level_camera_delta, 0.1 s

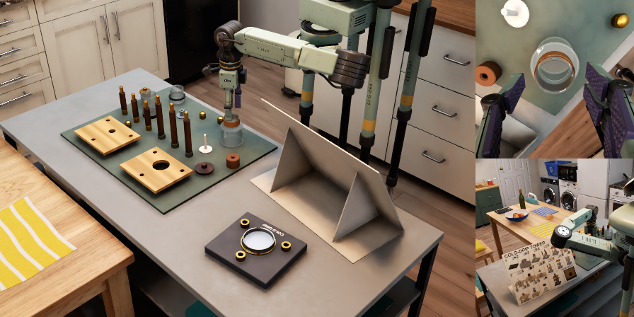R -28 897 1512, 0 100 0, 20 0 98, 68. Base. Camera 1828, -1 58 81, 100 1 0

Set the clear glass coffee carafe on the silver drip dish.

R500524500500500500500 B500500500
